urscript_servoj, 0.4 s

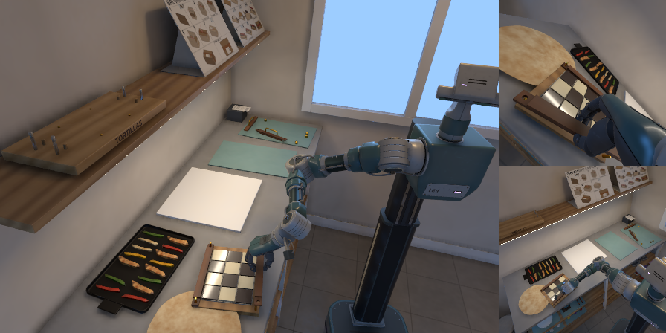R joints -43 52 39 114 24 -93 87, 255 -579 82, -4 1 -100, -4 -100 -1, 18, tips 14 29 124, 24 62 126, 7 63 125, -10 42 56, -22 41 51. Torso joints 797. Base. Camera 1090 -591 1009, -84 -4 -53, -6 100 3
servoj([-0.7505, 0.9006, 0.6883, 1.9861, 0.4249, -1.6311, 1.5186])
rq_move(206)
set_thumb([0.014, 0.029, 0.124])
set_index([0.024, 0.062, 0.126])
set_middle([0.007, 0.063, 0.125])
set_ring([-0.010, 0.042, 0.056])
set_little([-0.022, 0.041, 0.051])
set_torso([0.797])
set_base([0.000, 0.000, 0.0000])

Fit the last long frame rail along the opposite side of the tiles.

servoj([-0.7400, 0.8954, 0.6694, 1.9838, 0.3992, -1.6359, 1.5503])
rq_move(246)
set_thumb([0.017, 0.052, 0.116])
set_index([0.021, 0.048, 0.121])
set_middle([0.006, 0.052, 0.120])
set_little([-0.021, 0.041, 0.052])
set_base([0.000, 0.000, 0.0001])
